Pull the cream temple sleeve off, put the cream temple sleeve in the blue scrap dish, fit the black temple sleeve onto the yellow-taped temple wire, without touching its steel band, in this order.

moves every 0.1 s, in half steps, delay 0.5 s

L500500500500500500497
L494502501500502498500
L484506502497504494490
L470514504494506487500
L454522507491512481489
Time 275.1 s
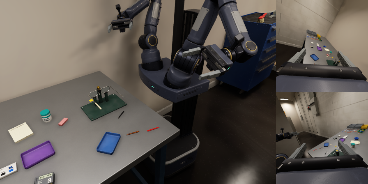C533 R472556499497507400401511504110e531520601 L544565394406507468468465588110e590513473

L443528508489516477500
L435534510486518474490
L429536512486520472500
L429538512486522472491
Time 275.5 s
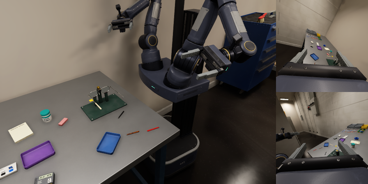C533 R472556499497507400401511504110e531520601 L540567394405511470468469590100e590513473

L431536510486524474500
L431536510486524476491
L431536510484526476500
L431536510484526476490
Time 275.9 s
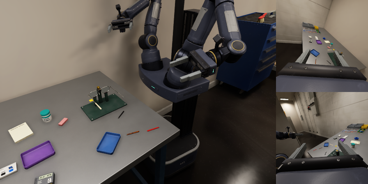C533 R472556499497507400401511504110e531520601 L527574396405527482476483596081e589513470

L431534510486526476500
L431534510489528477491
L431534512489530477500
L433534510489530479491
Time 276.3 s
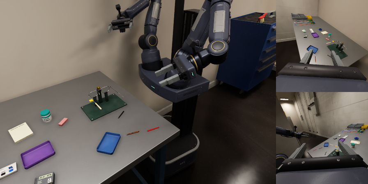C533 R472556499497507400401511504110e531520601 L511582398410543495493497600063e586512461

L433534510489530481500
L435534512491530481492
L433534512491532481500
L433534512491534483496
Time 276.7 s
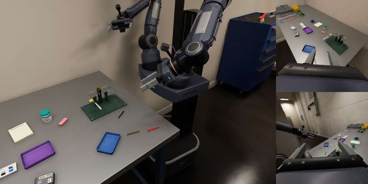C533 R472556499497507400401511504110e531520601 L496590400420559509514505599044e579513450

L433534512491534483500
L435532510494534485500
L435532510496534484500
L437532509496534486500
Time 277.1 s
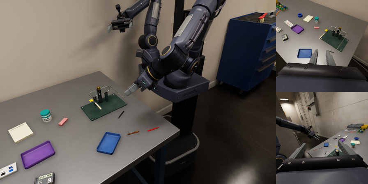C533 R472556499497507400401511504110e531520601 L482598402433571521538508592026e566515438

L439528511496532488500
L447526510499530490500
L459520508499524492500
L472512504499516494500
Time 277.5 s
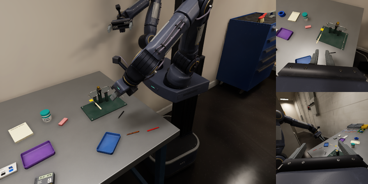C533 R472556499497507400401511504110e531520601 L465606404452580535564505577022e549521428

L484504504
L496502503500502500500
hold
hold
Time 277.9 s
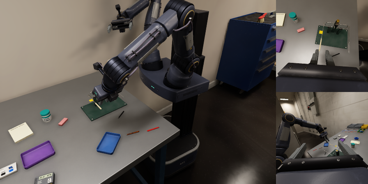C533 R472556499497507400401511504110e531520601 L455611405464583542577501563022e533529423

hold
hold
L502496502
hold
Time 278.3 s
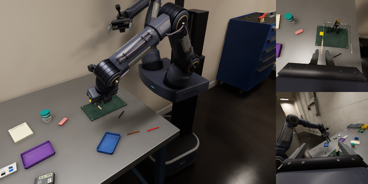C533 R472556499497507400401511504110e531520601 L453612406467584543580500560022e530531422

L502496502
hold
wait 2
L499504504
L497510507
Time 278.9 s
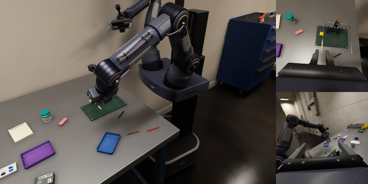C533 R472556499497507400401511504110e531520601 L453612406467584543580500560022e530531422

L494518511
L492522513
L490524516
L492522513
L496516511
L497508507
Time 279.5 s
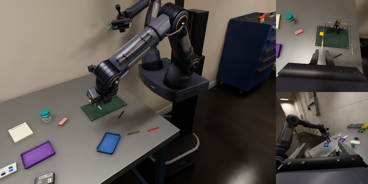C533 R472556499497507400401511504110e531520601 L452614407467584543580500560022e529531422

L499502504
L500500502
L502500502500500500478
hold
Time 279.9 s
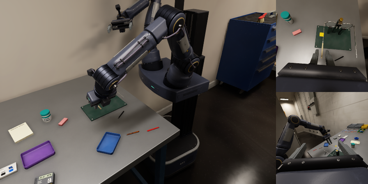C533 R472556499497507400401511504110e531520601 L450619409467584543580500560022e527533421

hold
hold
hold
hold
hold
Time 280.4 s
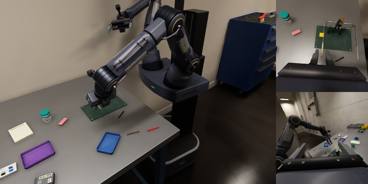C533 R472556499497507400401511504110e531520601 L450620410467584544580500560022e527533421

hold
L504498497
L507498493
L512498486
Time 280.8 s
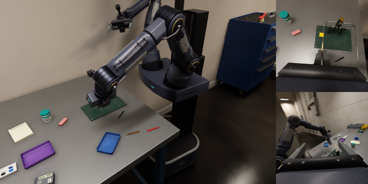C533 R472556499497507400401511504110e531520601 L450620410467584544580500560005e527533421

L519498477
L526498468
L531498461
R502498502 L534498457
L532498459
L522500471
L515500482
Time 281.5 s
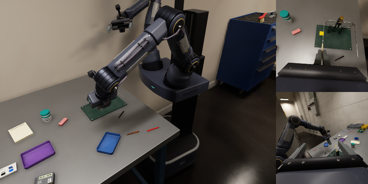C533 R472556499497507400401511504110e531520601 L452620407467583544580500560005e528533420

R502500502
hold
hold
hold
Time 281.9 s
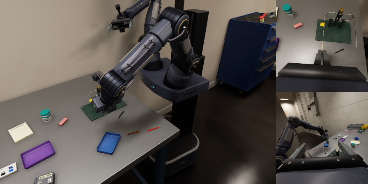C533 R472556499497507400401511504110e531520601 L458620399467584543580500560005e531534418

L502498500494508503500
L501498496487518506500
L503496493477532511500
L505496491472544516500
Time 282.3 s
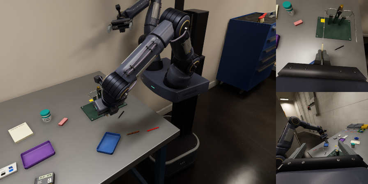C533 R472556499497507400401511504110e531520601 L459620397467584544580500560005e531534417

L504498489464556517500
L504500485460562518500
R500498502 L504500485460566516500
L506500485460568514500
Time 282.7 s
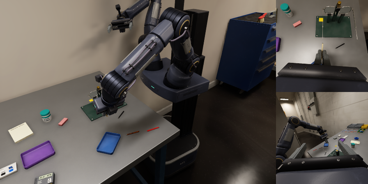C533 R472556499497507400401511504110e531520601 L459620396469586540587509548005e531534418

L504500485461568512500
L504502485463568509500
L506504487462570506500
L506504487462570504500
